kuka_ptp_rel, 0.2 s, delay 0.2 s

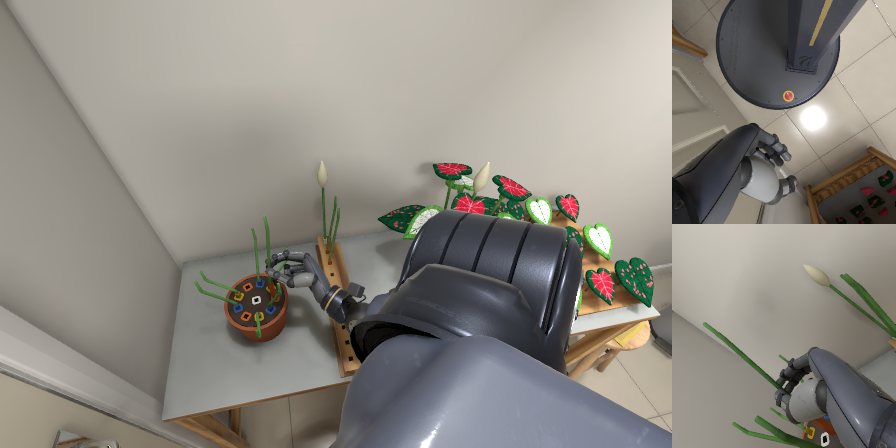R joints -19 49 -36 97 76 56 54, 427 -306 1049, 81 58 10, 57 -82 7, 2, tips 16 42 121, 21 60 124, 4 59 123, -9 33 67, -20 34 63. L joints -7 10 -95 13 35 -14 17, -96 308 594, -61 52 -59, -40 44 80, 21, tips 15 -29 124, 21 -64 125, 4 -65 125, -12 -65 122, -28 -67 109. Torso joints 927. Base. Head -56 49. Camera 94 -65 1636, 37 -55 -75, -83 -56 0

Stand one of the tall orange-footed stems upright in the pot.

R: PTP_REL {A1 0.91, A2 -0.30, A3 -0.86, A4 -1.94, A5 -2.00, A6 0.46, A7 1.53}
R: GRIP(0.0)
L: PTP_REL {A1 0.00, A2 -0.01, A3 0.01, A4 -0.04, A5 0.05, A6 0.03, A7 -0.07}
L: GRIP(20.9)
